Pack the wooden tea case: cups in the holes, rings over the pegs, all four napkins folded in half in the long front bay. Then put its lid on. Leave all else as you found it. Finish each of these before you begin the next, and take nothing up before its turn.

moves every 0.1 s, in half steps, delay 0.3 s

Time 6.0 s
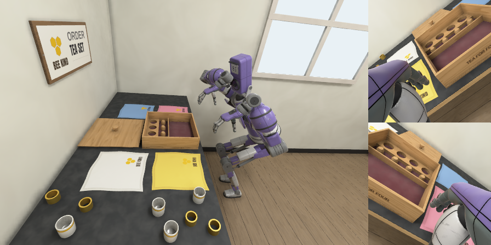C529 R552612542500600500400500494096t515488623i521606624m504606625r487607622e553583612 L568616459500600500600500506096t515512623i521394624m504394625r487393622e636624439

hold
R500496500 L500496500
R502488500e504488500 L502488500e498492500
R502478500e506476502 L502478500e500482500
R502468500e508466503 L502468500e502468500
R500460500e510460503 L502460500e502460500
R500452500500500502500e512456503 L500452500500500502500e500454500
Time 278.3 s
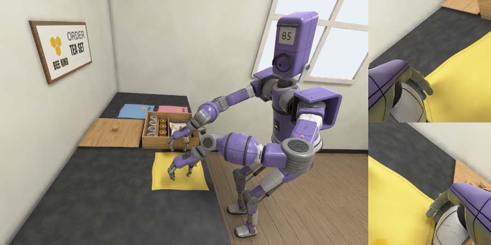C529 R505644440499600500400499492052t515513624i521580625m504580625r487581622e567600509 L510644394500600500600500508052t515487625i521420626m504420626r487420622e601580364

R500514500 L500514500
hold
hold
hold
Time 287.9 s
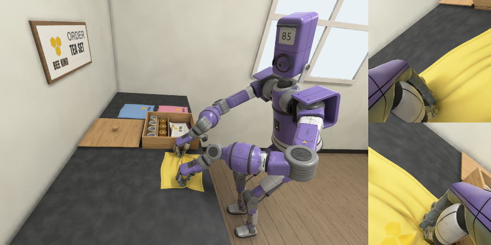C529 R510653440500600500400501491000t514545623i524552625m505556624r488549621e569604510 L515653395495600500600505509000t517457621i521443624m504444624r487445622e606586362

Lt500491497i499508498
Lt500493498i500506498r500502500
Lt499496499i500504499m500503499
Lt499498499i500503499
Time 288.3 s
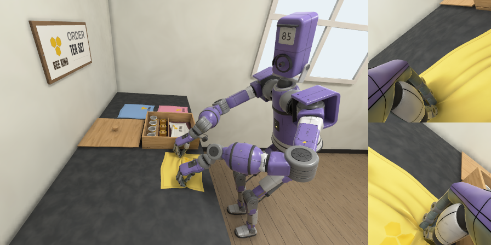C529 R510653440500600500400500491000t514545623i524552625m505556624r488549621e569604510 L515653395494600499599506509000t517458622i521444625m504444624r487447622e606586362

Lt499500501i500502500m500502500
Lt499502501i500501500
hold
Lt498500500r500501500
Lt498501500
Lt498497499i500502499m500503499
Lt499488496i499507498m500506498
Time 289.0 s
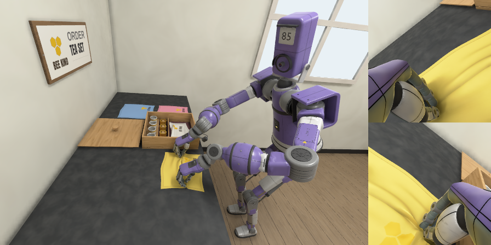C529 R510653440500600500400501491000t514545623i524552625m505556624r488549621e569604510 L515653394494600499599506509001t517461624i521444625m504444625r487449622e606586362

Lt501478490i499512495m500508496
Lt502474488i499515494m501510496
hold
Li499515493
Lt501476488m500510495r500501500
Li499516493m500511495
Lt502476488
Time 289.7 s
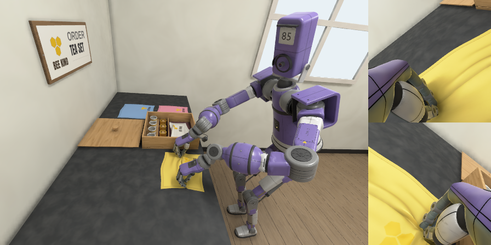C529 R510653440500600500400500491000t514545623i524552625m505556624r488549621e569604510 L515653394494600499599506509000t517458623i521445625m505445626r487450622e606586362

Lt502481490
Lr500501500
hold
Li501516493
